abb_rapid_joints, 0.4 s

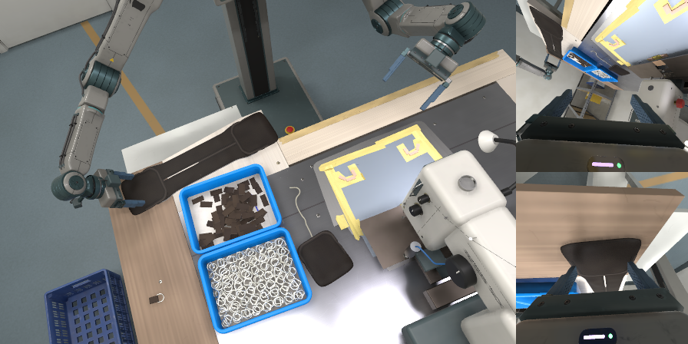R joints 23 50 59 77 -108 -114, 504 -595 34, -7 57 -82, -99 -12 0, 94. L joints 35 19 95 74 -94 -26, 661 200 250, 29 -82 -50, 83 48 -29, 110. Torso joints 721. Camera 1134 -291 1090, -44 6 -89, 36 92 -12
T_ROB_R: MoveAbsJ [23.0,50.5,59.2,76.5,-108.3,-114.2], vmax, fine, tool0;
T_ROB_R: g_MoveTo 94.4;
T_ROB_L: MoveAbsJ [35.4,19.2,95.3,74.3,-94.1,-25.5], vmax, fine, tool0;
T_ROB_L: g_MoveTo 110.0;
Set_torso [720.7];

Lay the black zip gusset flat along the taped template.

T_ROB_R: MoveAbsJ [23.2,50.3,58.6,76.1,-108.2,-114.7], vmax, fine, tool0;
